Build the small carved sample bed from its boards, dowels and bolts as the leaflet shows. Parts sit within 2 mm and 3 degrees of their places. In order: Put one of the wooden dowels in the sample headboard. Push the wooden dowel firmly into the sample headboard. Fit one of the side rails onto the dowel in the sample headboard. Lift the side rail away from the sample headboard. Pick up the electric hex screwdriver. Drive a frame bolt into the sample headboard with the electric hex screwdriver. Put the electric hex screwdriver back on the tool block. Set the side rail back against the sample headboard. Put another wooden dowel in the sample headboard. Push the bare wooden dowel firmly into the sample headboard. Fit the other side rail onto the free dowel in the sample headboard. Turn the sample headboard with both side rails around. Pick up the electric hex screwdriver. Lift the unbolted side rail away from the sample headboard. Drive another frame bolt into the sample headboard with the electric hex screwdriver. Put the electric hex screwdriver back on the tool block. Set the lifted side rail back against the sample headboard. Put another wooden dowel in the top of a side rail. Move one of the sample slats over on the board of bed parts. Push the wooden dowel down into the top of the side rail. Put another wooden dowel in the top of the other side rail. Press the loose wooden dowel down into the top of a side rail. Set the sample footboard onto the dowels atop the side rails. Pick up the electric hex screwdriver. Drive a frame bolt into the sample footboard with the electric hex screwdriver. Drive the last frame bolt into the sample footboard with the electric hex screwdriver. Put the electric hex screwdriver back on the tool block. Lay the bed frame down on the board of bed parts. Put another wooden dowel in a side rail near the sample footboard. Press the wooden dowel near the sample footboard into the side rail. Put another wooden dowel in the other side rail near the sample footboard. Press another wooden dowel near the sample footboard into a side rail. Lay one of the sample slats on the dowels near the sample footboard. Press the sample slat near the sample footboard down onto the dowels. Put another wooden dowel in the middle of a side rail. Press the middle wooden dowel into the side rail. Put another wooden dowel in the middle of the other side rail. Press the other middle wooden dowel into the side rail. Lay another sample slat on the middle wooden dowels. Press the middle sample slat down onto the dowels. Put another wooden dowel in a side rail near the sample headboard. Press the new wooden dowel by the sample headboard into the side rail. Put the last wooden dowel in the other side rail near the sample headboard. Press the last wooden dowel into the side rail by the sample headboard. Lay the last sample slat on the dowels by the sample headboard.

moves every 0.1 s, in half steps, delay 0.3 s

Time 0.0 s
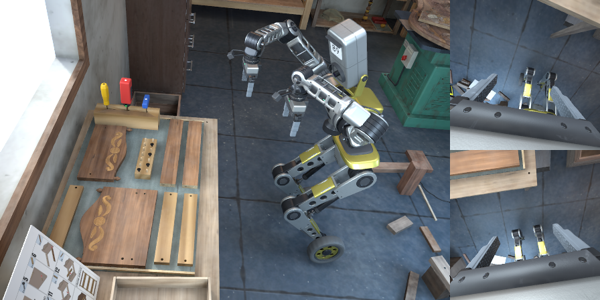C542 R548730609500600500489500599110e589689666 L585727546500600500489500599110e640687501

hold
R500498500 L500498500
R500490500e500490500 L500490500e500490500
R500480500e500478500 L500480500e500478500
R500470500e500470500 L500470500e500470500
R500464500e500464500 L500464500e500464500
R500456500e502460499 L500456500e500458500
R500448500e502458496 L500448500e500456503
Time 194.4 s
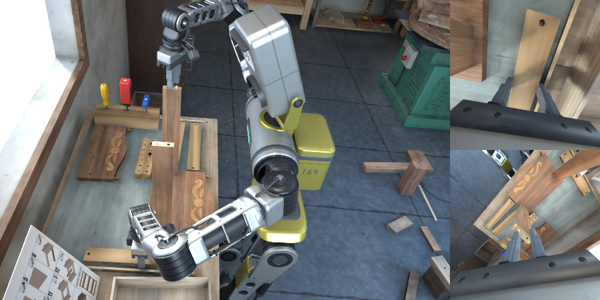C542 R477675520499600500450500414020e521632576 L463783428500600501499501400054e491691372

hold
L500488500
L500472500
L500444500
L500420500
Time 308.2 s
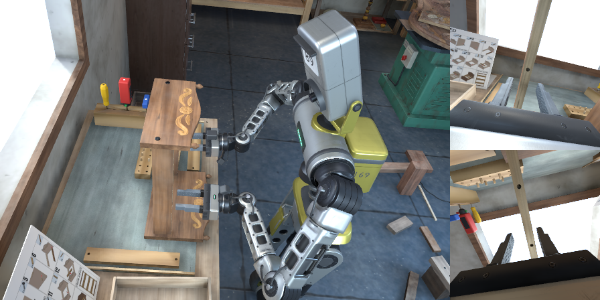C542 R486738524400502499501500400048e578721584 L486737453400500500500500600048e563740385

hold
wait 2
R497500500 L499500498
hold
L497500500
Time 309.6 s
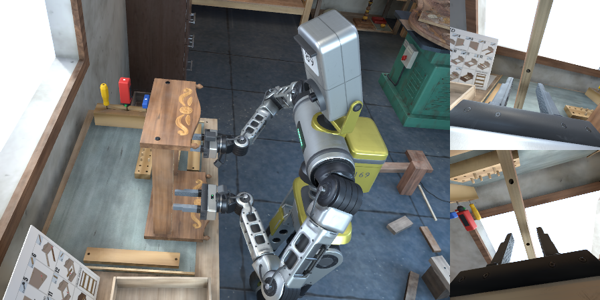C542 R482737523400500499501500400048e575724582 L483738453400500500500500600048e561740386

R467500501 L469500499e481492505
R480500501 L482500499e484494503
R492500499 L492500499
L497500500
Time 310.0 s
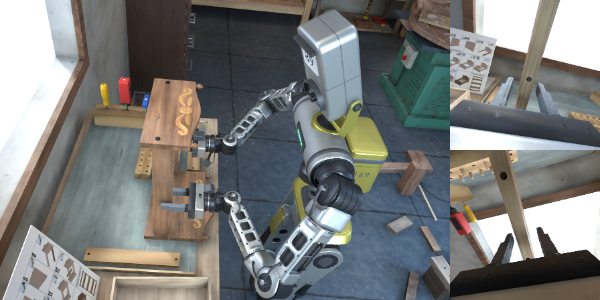C542 R472737523400500499501500400048e571726579 L473738453400500499499500600048e557739388

hold
hold
hold
hold
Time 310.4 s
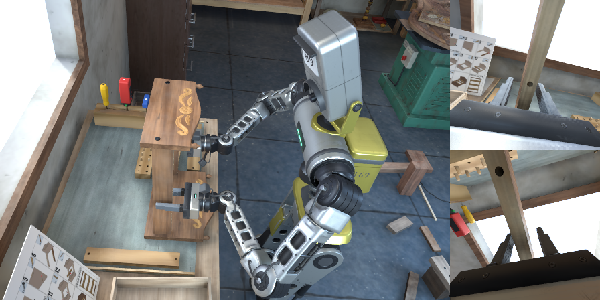C542 R470737522400500499501500400048e570726579 L471737453400500499499500600048e556738388

L501500502
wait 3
R498500501500498500460 L500500500501500502460
R498500501500498500460 L500500500501500502460
R500500500500500500460 L500500500500500500460
L501500502500500500483
hold
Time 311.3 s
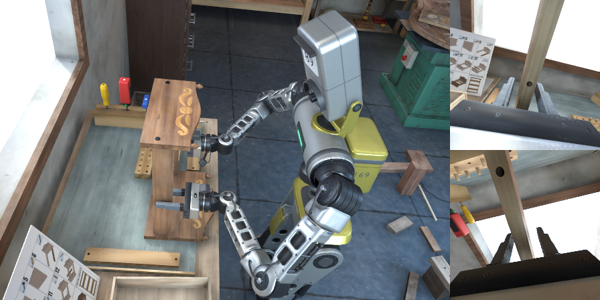C542 R470737523400500498502500400048e570726579 L471737453400500499499500600017e556739388

hold
R500500500500500500473
hold
hold
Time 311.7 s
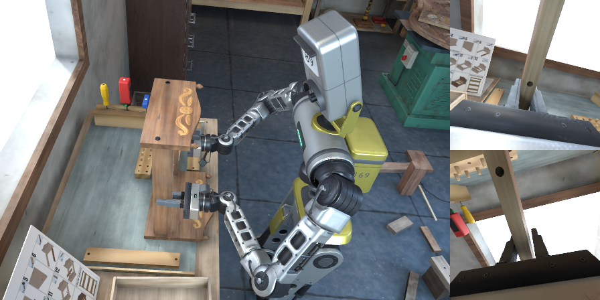C542 R470738523400500499501500400018e570726579 L471737453400500499499500600018e556738388

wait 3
R500496497 L498496501499498498500
R499492496 L497494500499498496500
R497486493499498493500 L493488495500498490500
R494482487499498486500 L490482488500498484500
R491480479501498479500 L487482480500498477500
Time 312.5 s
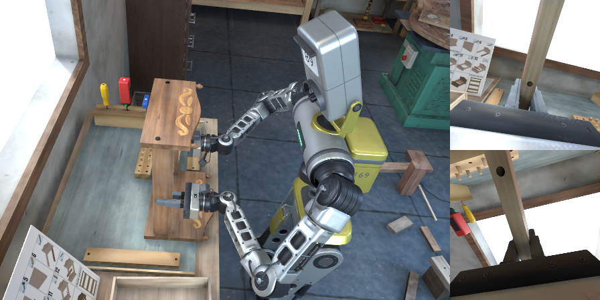C542 R470738523400500499501500400018e570726579 L471737453400500499499500600018e556738388

R488480476500498474500 L482482478500500474500
R486480476499498473500 L478486476500500472500
R484484477499498473500 L478486479500500472500
R482492478497498471500 L478492482499498470500e466474496
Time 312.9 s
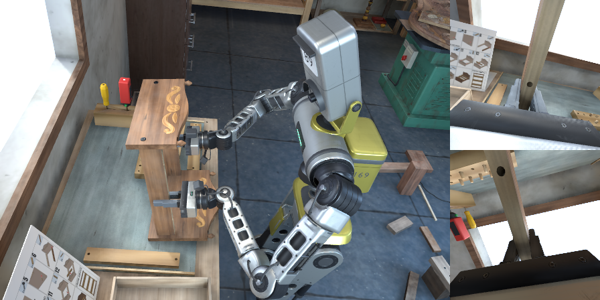C542 R468736519402519500500501400018e564724578 L468736450402519500500500600018e553736385

R482498481497498471500 L477498485499498470500e466472502
R483504485497498471500 L477504488497498471500e468476508
R483508488497498471500 L478508492497498471500
R482512491496498470500 L479512493499498470500
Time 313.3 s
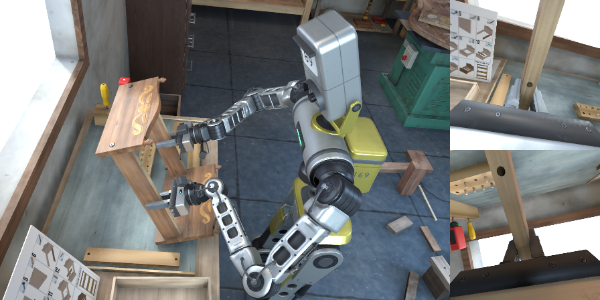C542 R463736515410544501499501400018e553721574 L463737446410544501501499600018e547730384

R484512493496498470500 L479514496499498470500
R485516494496498470500 L480516498499498470500
R488520494496498470500 L483520498497498471500
R489524496496498470500 L486526498497498471500
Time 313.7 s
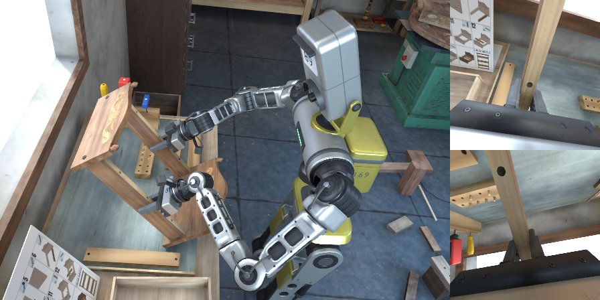C542 R458742514427568501499501400018e544718569 L458742444427569501501499600018e540726387

R491526495496498470500 L489528499498498468500
R492528496496498470500 L492532499498498468500
R495530497496498470500 L493534501499498470500
R497534497496498470500 L496538501497498471500
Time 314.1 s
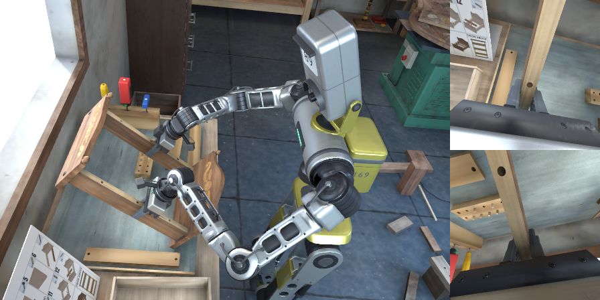C542 R456748513445583501499501400018e536715563 L455748444445584501501499600018e534722393

R497538497496498470500 L498538501496498470500
R499540496496498470500 L500542500496498470500
R502540496496498470500 L501542502498500468500
R505540496497500471500 L503544500497500471500
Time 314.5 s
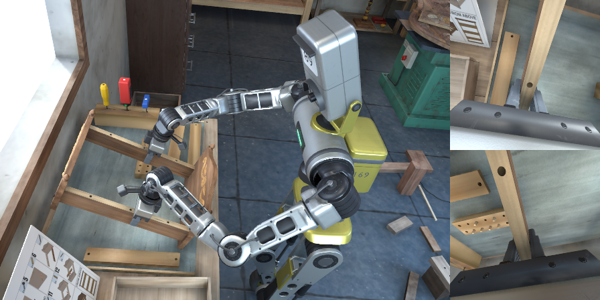C542 R454759513472596501500501400018e530713555 L454759444472596501501499600018e529718401

R503538497497498474500 L504540502497498474500
R503530497497498480500 L504534502497498480500
R503522497497500487500 L503524500497500487500
R502512496 L503516500
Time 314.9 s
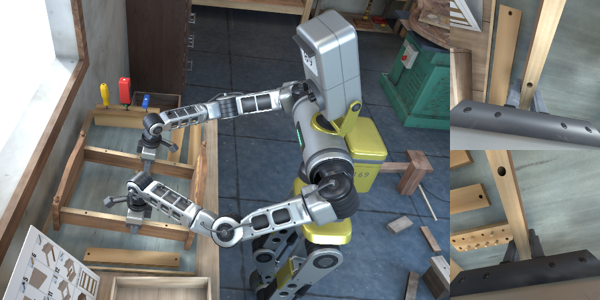C542 R455769513493600501500501400018e524711544 L455769444494600501500499600018e524712413

R500506497497500500500 L501508502497500500500
R497500497 L498504501
R497498497 L498504501
hold
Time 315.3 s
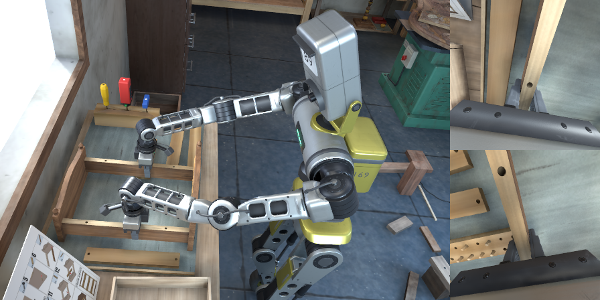C542 R456774513501600501500501400018e522710538 L455774444502600501500499600018e522707420

hold
hold
R497502497498500504530 L498506501498500504530
hold
hold
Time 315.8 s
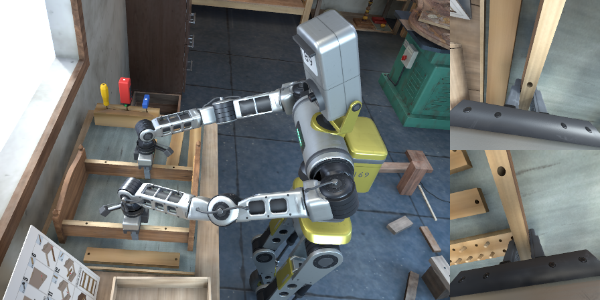C542 R456775513502600501500501400018e522710537 L455774444502600500500500600018e522706421

R502506506501500502500
R501494504 L499492498
R501474502 L502472499
R500450500 L502452499
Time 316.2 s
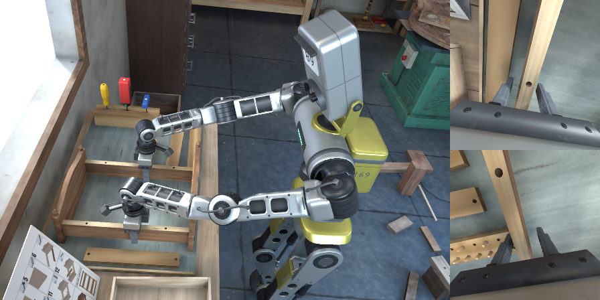C542 R455775513500600500500500400048e522711537 L455775444501600500501500600048e522707422

R501432502 L500432500
R501430502 L500428500
R500444500 L500442500
R500466500 L500464500
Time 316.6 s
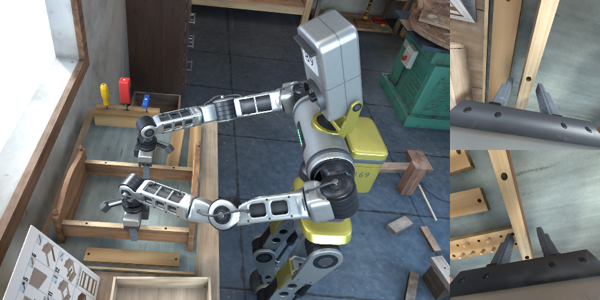C542 R455765513500600500500500400048e522708541 L455765444500600500500500600048e522707417

R500486500
hold
R500500500
L500500500
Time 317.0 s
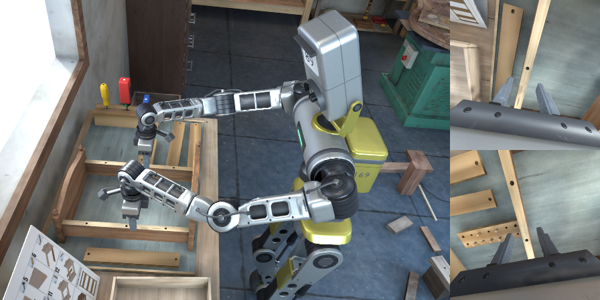C542 R455756513500600500500500400048e521706542 L455756444500600500500500600048e521705415

B505500500
B516500500
B526500500
B527500500
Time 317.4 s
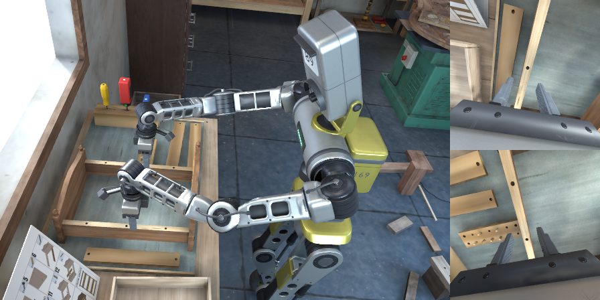C542 R455756513500600500500500400048e520705542 L455756444500600500500500600048e520705415

B517500500
hold
L506494501501500502500
B500500500
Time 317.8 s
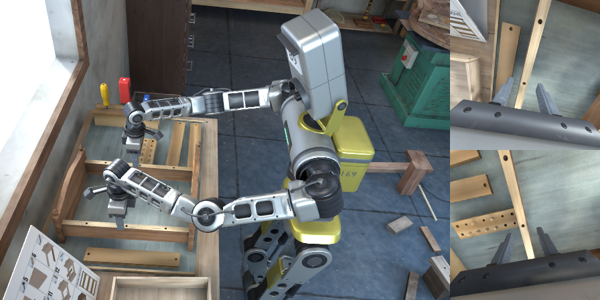C542 R444757513500600500500500400048e510706542 L444757444501600500500500600048e510705415

B502500500
L497502500 B504500500
B505500500
B506500500
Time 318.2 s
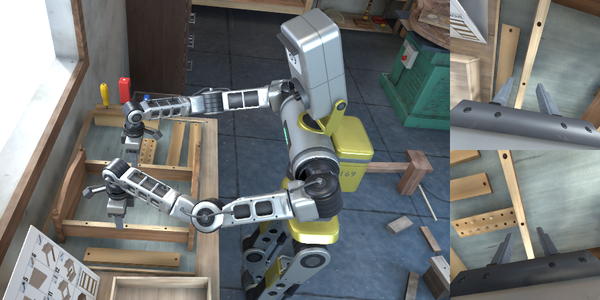C542 R444756513500600500500500400048e510705542 L444756444500600500500500600048e510705414

B506500499
B507500499
B508500500
B508500500
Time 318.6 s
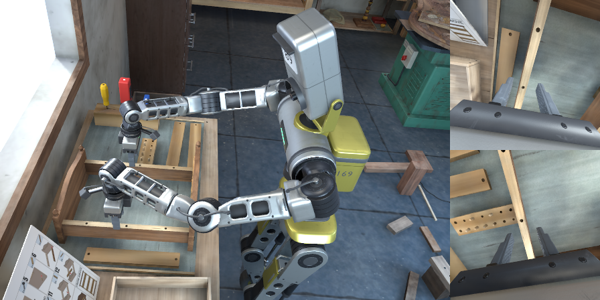C542 R442756513500600500500500400048e508706542 L441756444500600500500500600048e507705415

B509500500
L500500500 B509500500
B510500500
B510500500
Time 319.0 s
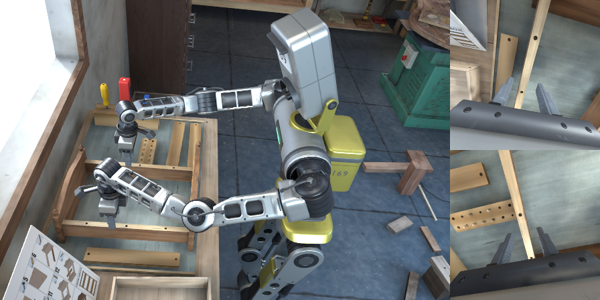C542 R438756513500600500500500400048e504706542 L438756444500600500500500600048e504705415

B510500500
B510500500
B511500500
B511500500
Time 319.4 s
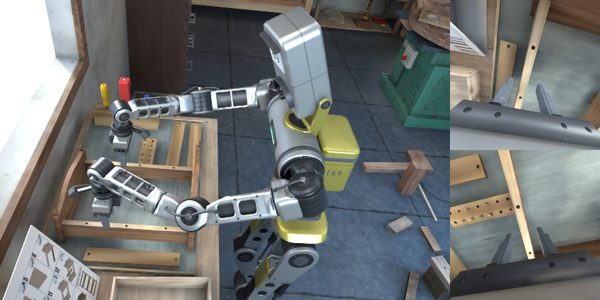C542 R434756513500600500500500400048e500705542 L433756444500600500500500600048e499705415

B510500500
B510500500
B510500500
B510500500
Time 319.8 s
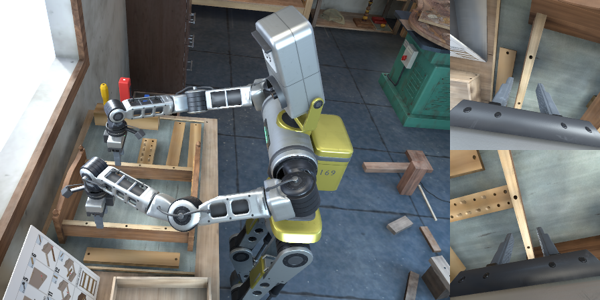C542 R429756513500600500500500400048e495705542 L429756444500600500500500600048e494705414

B509500500
B509500500
B508500500
B508500500
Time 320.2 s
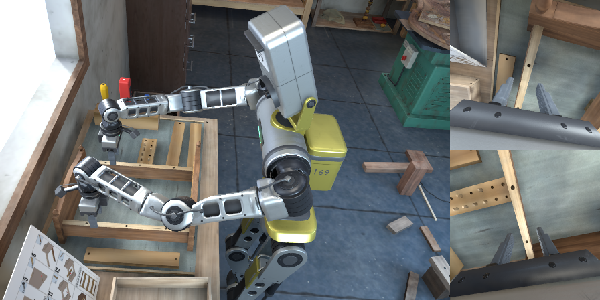C542 R425756513500600500500500400048e491705542 L424756444500600500500500600048e490705414

B507500500
B506500500
B506500500
B505500500
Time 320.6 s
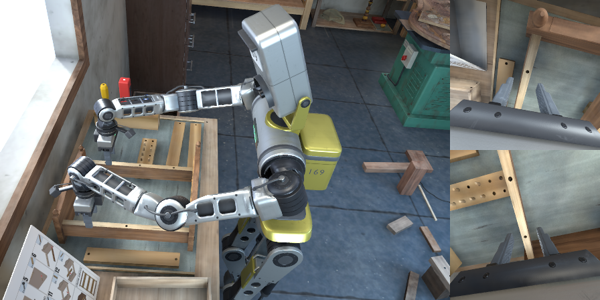C542 R421756513500600500500500400048e487705542 L421756443500600500500500600048e487705414

B504500500
B503500500
B502500500
hold
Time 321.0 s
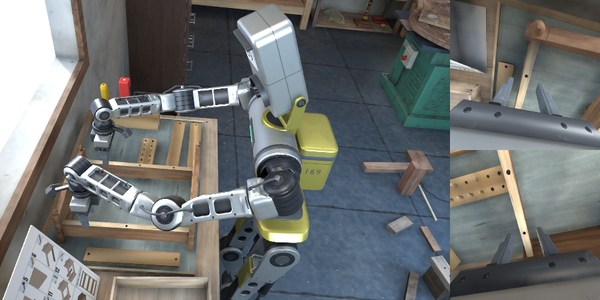C542 R419756512500600500500500400048e485705542 L419756443500600500500500600048e484705414

hold
hold
hold
hold
hold
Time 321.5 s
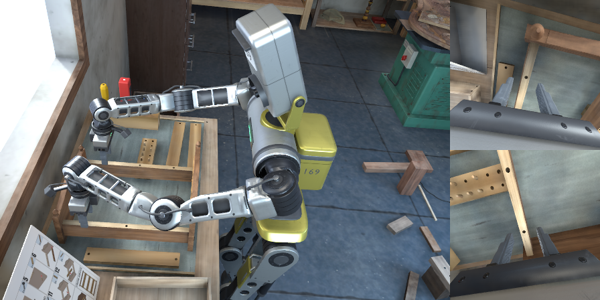C542 R419756512500600500500500400048e484705542 L418756443500600500500500600048e484705414

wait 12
R515502509496512495469 L503484495500500500514
R532506521494526489500 L508466488
R556508537491546482500 L512442480498498501500
R577512548486562476500 L517420473498496501500
R589516557482574471500 L521402468498496501500
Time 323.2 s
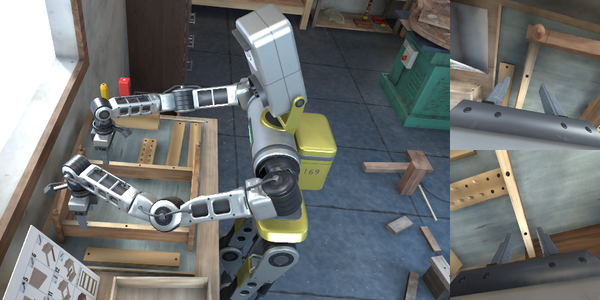C542 R424757515505600496486497401017e486707545 L419751442500600500500500600062e484705412

R592520560481578467500 L524396466498496501500e494466451
R586524556482574468500 L524394463497496503500e492446439
R576528550486566473500 L528400462497496503500e495432433
R554524536489548480500 L538422462499496506500e507446423
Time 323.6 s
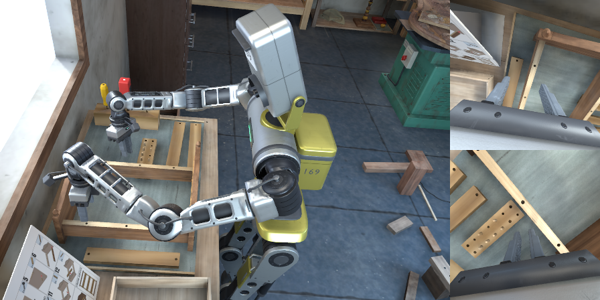C542 R440760527518596479440494420017e499716560 L423732435498600499497501600062e483702403

R533518522493530488500 L548452461501496507500e520466417
R516510510497514493500 L555496466500498510500e534488414
L557536475500500510500e544500414
L550574488502502509500e544504427
